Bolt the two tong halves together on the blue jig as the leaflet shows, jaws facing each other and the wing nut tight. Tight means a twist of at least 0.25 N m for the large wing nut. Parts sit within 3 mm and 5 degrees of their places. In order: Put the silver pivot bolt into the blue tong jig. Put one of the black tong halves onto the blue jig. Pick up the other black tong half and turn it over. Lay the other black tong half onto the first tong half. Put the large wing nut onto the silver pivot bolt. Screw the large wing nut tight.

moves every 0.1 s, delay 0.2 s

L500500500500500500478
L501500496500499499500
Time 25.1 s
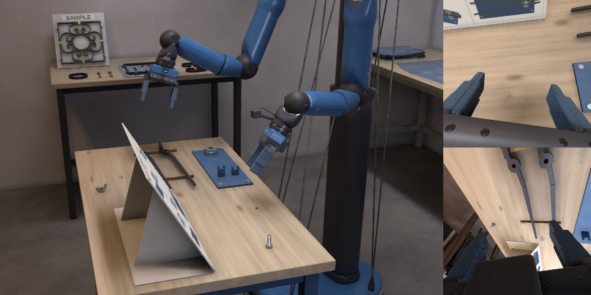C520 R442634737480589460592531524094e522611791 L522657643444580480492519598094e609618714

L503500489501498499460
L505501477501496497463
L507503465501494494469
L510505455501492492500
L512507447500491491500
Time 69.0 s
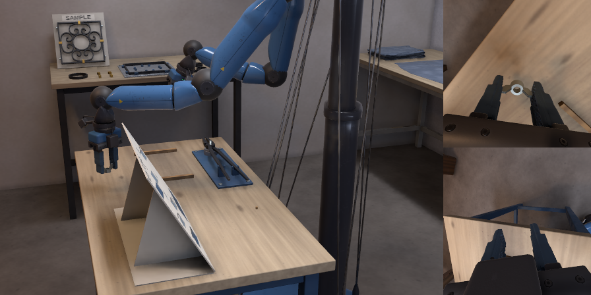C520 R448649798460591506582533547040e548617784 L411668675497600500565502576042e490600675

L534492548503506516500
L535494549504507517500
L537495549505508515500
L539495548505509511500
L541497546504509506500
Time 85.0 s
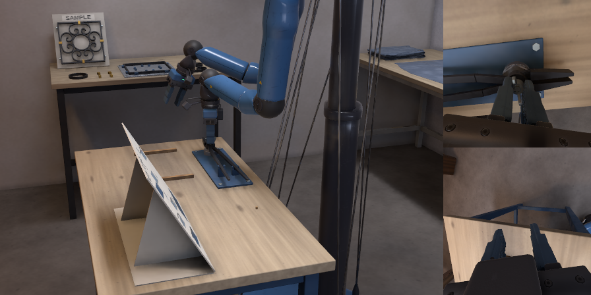C520 R449650798460591506582533547040e549617784 L489672748500600500511500599017e537617684

L500500499499533500500
L500500499499512500500
L500500500500502500500
hold
hold
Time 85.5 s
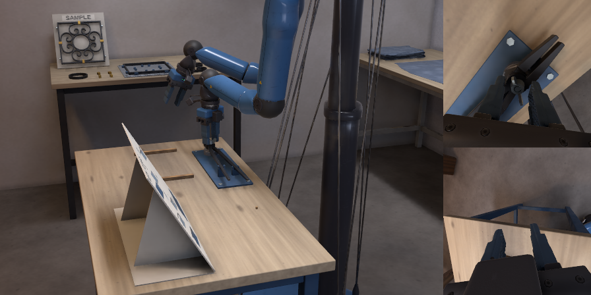C520 R449650798460591506582533547040e549617784 L489672748500600499568501573044e537617684

L500500500500496500500
L500500500500475500500
L500499500500453500500
L500499500500443500500
L500500500500444501500
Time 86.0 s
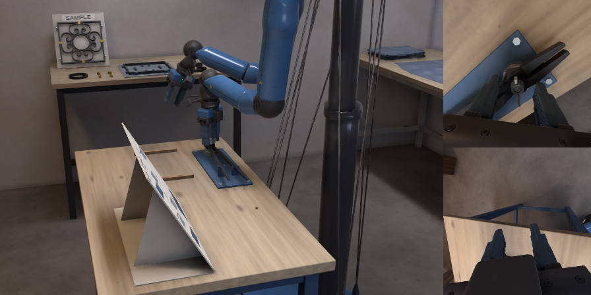C520 R449649798460591506582533547040e549617784 L489672748500600500546500589051e537617684

L500500500500458501500
L500500500500473500500
L500500500500479500500
L500500500500480500500
L500500500500481500500
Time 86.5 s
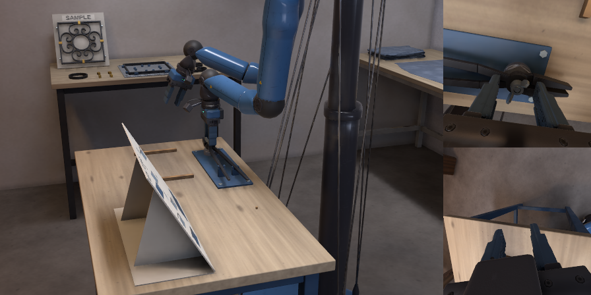C520 R449649798460591506582533547040e549617784 L489672748500600500469500595051e537617684

L500499500500478500500
L500499500500464500500
L500500500500450500500
L501500500500443500500
L501500500500442500500
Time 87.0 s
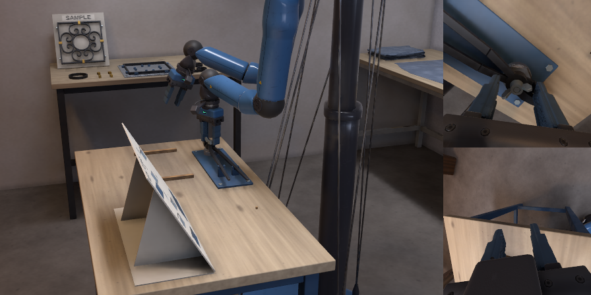C520 R449649798460591506582533547040e549617784 L489672748500600499424500565051e537617684

L500500500500441501500
L500500500500441501500
L500499500501441500500
L500499500501441500500
L500500500500442500500
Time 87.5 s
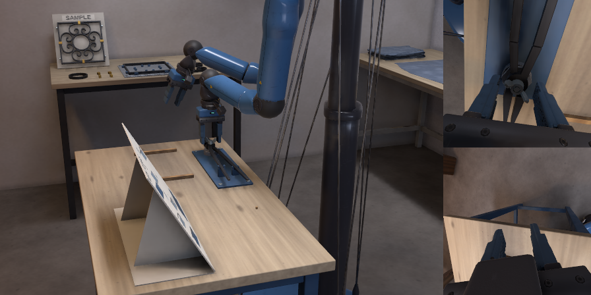C520 R449650798460591506582533547040e549617784 L489672748499600499409499460051e537617684

L500500500500442500500
L500500500500441500500
L500500500500441500500
L500500500500441500500
L500499500500441500500
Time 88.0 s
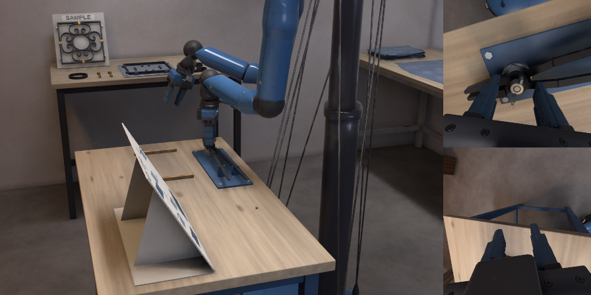C520 R449650798460591506582533547040e549617784 L489672748500600499497499400051e537617684

L500499500500441501500
L500500500500441501500
L501500500501442500500
L501500500501442500500
L500500500500441500500
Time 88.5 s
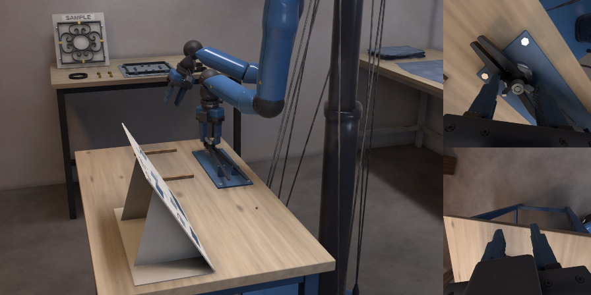C520 R449650798460591506582533547040e549617784 L489672748500600499589500454051e537617684

L500500500500446500460
L500499500500467501460
L500499500500489500460
L500500500
L500500499500500500500
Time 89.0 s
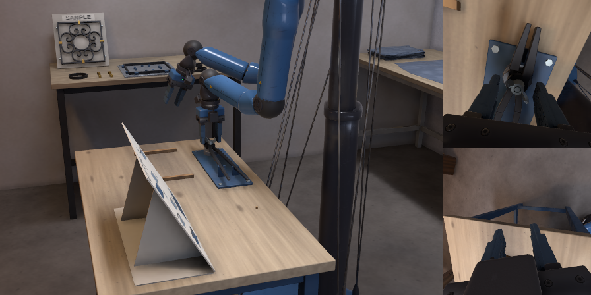C520 R449650798460591506582533547040e549617784 L489672748500600500593500536051e537617684

hold
hold
hold
L500500500500500500460
L499500501
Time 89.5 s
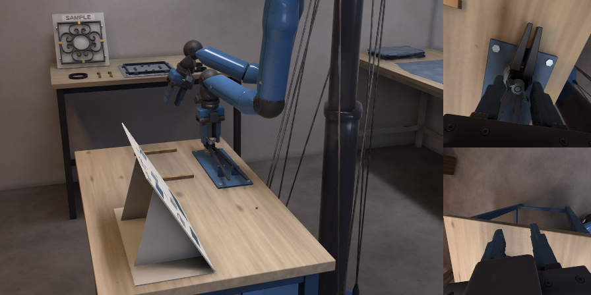C520 R449649798460591506582533547040e549617784 L489672748500600500593500537036e537617684

hold
hold
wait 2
L500500500500525500500
L500500500500550500500
L500500500500558500500
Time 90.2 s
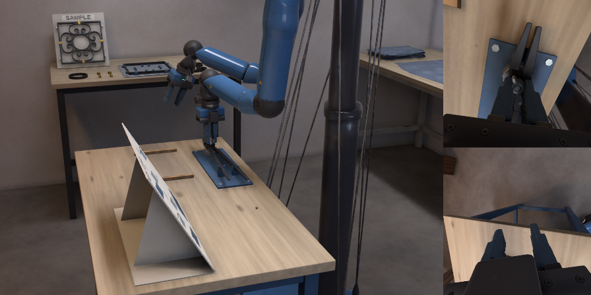C520 R449649798460591506582533547040e549617784 L489672748500600500593500537017e537617684

L500500500500559500500
L500500500500559500500
L500500500500559500500
L500500500500559500500
L500500500500559500500
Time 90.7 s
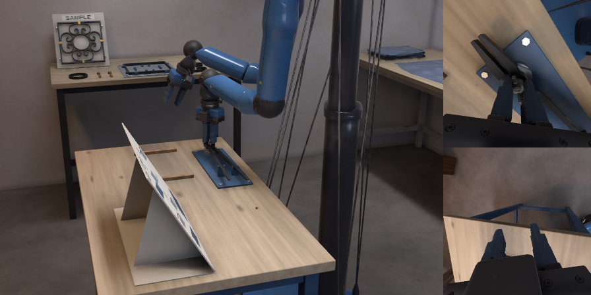C520 R449650798460591506582533547040e549617784 L489672748500600500578500438017e537617684

L500500500499558500500
L501500500499559500500
L501500499499559500500
L500500499500559500500
L500500499499559499500
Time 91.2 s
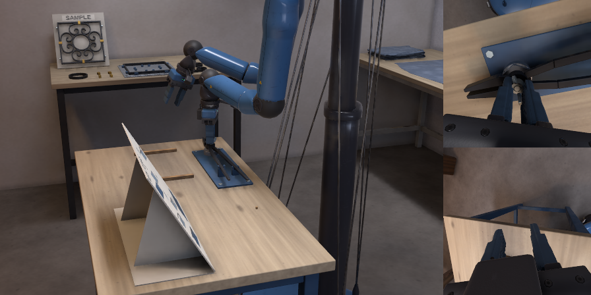C520 R449650798460591506582533547040e549617784 L489672748499600500478500402017e537617684

L500501499499559500500
L500501499499559500500
L500500499500559500500
L500500499500559500500
L500500499499558500500
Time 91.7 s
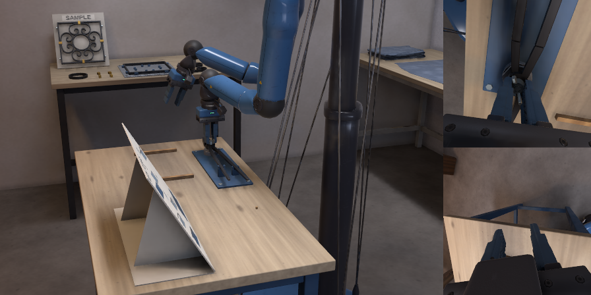C520 R449649798460591506582533547040e549617784 L489672748500600500403500478017e537617684

L499500499499558500500
L499500499500559500500
L499500499500559501500
L499500499500559501500
L499500499500559500500
